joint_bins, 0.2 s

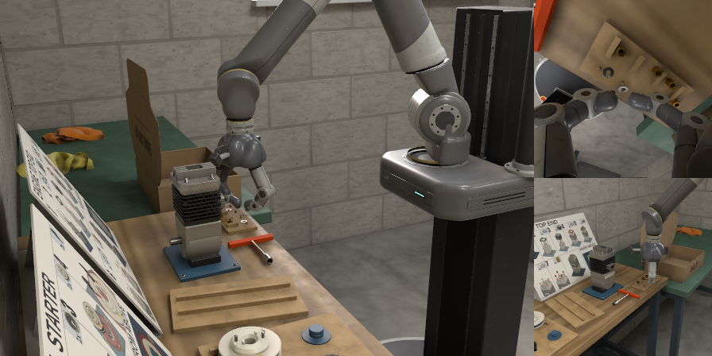R joints 25 19 14 119 -20 50 38, 503 -96 882, 0 0 -100, 53 -85 0, 12, tips 0 -19 158, 30 125 157, 0 16 160, -30 125 157. Torso joints 680. Base. Camera 898 1036 1364, -35 -88 -33, -92 38 -2

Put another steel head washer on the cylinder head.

127 132 128 130 128 122 128 20 128 128 128 128 128 128 128 128 128 128 128 128 128 128 128 128
